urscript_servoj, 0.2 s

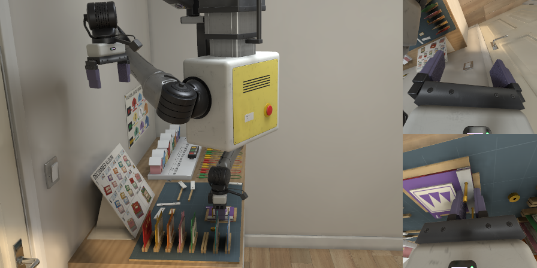R joints 43 37 -119 118 25 -69 72, 181 -150 33, 0 0 -100, -55 84 0, 19. L joints 113 -12 46 137 36 101 40, 140 391 671, -3 -1 -100, -1 100 -1, 94. Torso joints 652. Base. Camera -829 1178 855, 61 -74 -27, -78 -63 -3
servoj([0.7564, 0.6438, -2.0737, 2.0558, 0.4320, -1.1996, 1.2606]) # right
rq_move(203) # right
servoj([1.9717, -0.2152, 0.7954, 2.3928, 0.6273, 1.7591, 0.7021]) # left
rq_move(0) # left
set_torso([0.652])
set_base([0.000, 0.000, 0.0000])

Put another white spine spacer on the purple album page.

servoj([0.7527, 0.6423, -2.0742, 2.0491, 0.4292, -1.1944, 1.2600]) # right
rq_move(255) # right
servoj([1.9713, -0.2151, 0.7960, 2.3938, 0.6281, 1.7585, 0.7018]) # left
set_base([0.000, 0.000, 0.0001])
